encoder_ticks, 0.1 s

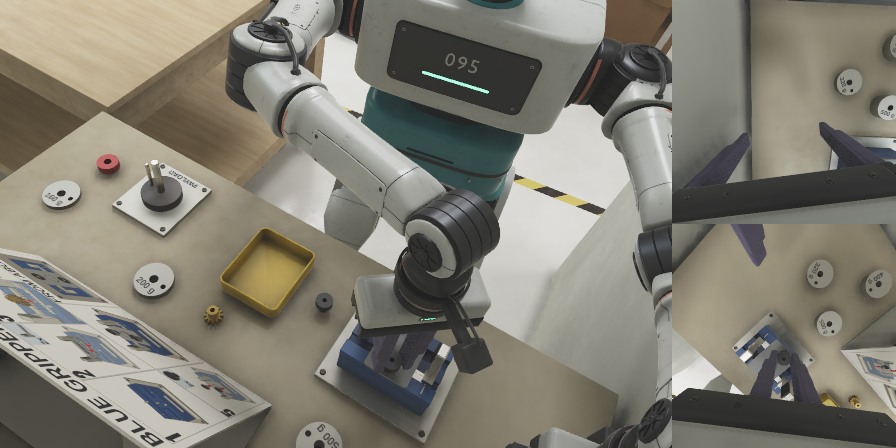R joints 103 -3 -92 56 -78 95 -150, 519 42 101, 0 0 -100, 49 -87 0, 24. L joints 85 15 -46 42 53 -113 17, 626 241 99, 0 0 -100, 0 -100 0, 128. Torso joints 239. Camera 811 6 702, -60 -13 -79, -34 93 10
3215,2015,1003,2690,1158,3128,347,24,3016,2222,1523,2528,2650,762,2244,128,239

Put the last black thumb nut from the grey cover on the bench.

3218,2014,1004,2688,1160,3131,346,0,3015,2222,1523,2529,2650,761,2244,128,239
